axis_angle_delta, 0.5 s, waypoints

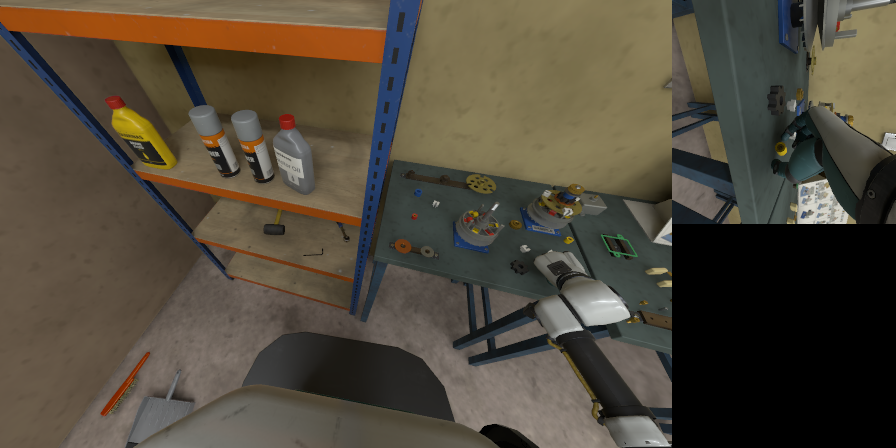R 443 -550 13, 24 -66 -71, 94 33 2, 19, tips 14 23 124, 15 71 125, 7 43 74, -10 40 66, -22 39 60. Base. Head 9 51. Camera 79 6 604, 60 10 -79, 15 -99 -1

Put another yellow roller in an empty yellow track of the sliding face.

position: 0.5 -0.2 0.8; rotation: 0.38 -0.16 -0.91 39.8; gripper: 2.1; thumb: 0.2 -0.1 0.0; index: 0.0 0.0 0.0; middle: 0.0 0.0 -0.1; ring: 0.0 0.0 0.0; little: 0.0 0.0 -0.1
base: 0.0 0.0 0.0
